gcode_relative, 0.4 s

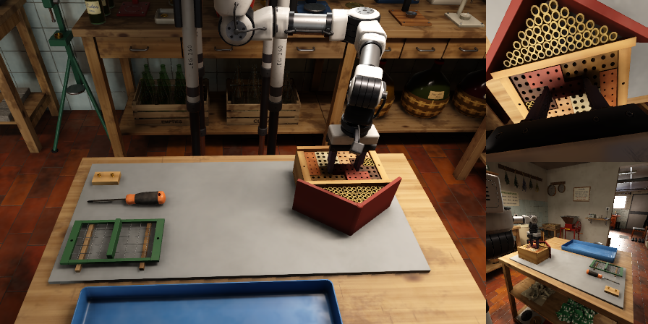R 648 263 112, 0 0 -100, 0 -100 0, 58. Base. Camera 1328 -45 754, -74 5 -67, 5 100 2

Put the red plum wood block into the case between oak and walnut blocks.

G91 G1 X-0.2 Y-0.6 Z-1.1 A0.0 B0.0 C0.0 S73.4
